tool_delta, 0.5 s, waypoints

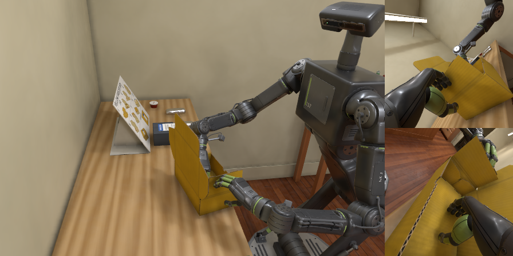R 45 747 937, -20 98 -7, 27 -1 -96, 58, tips 15 11 125, 21 85 126, 4 83 125, -13 84 122, -27 85 109. L 126 653 760, -61 64 47, 30 73 -61, 46, tips 15 -16 124, 21 -76 125, 4 -78 125, -12 -78 121, -28 -81 109. Base. Camera 1565, 1 47 88, 100 -2 0

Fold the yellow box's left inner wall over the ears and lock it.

R502500509501500500481t501512499i500493499m500496500r500500500 L499502501500500500501t500500500i501497500m501500500 B500500500
